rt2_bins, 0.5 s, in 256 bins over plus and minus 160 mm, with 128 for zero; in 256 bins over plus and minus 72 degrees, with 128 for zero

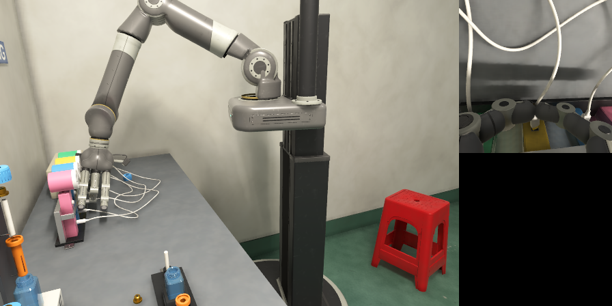R 629 131 40, 18 23 -96, -33 93 16, 0, tips 0 -12 158, 30 126 155, 0 9 160, -30 126 155. Base. Camera 234 1105 462, -6 -96 -28, -100 7 -4

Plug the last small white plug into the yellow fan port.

0 129 130 131 128 127 129 255 128 128 128 128 128 128 128 128 128 128 128 128 128 128 128
